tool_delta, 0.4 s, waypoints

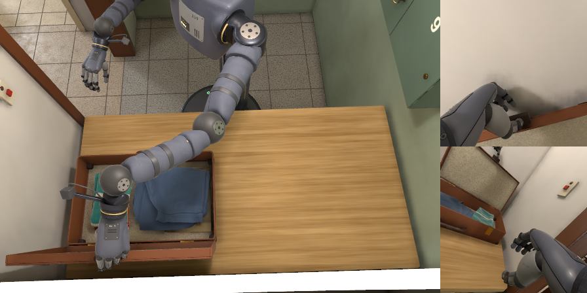R -504 1189 721, -9 90 -42, -30 -42 -85, 50, tips 15 14 124, 21 79 125, 4 79 125, -13 80 121, -28 82 109. L -315 899 40, -33 88 -34, -19 29 94, 16, tips 15 -25 124, 16 -68 125, 6 -44 74, -10 -40 66, -21 -39 60. Base. Camera 1402, -2 94 35, 100 2 0

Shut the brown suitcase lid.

R500500500500500500501t500500500i500500500m500500500l500500500 L491507521500500500499t500500500i500500500m500500500r500500500l500500500 B500500500
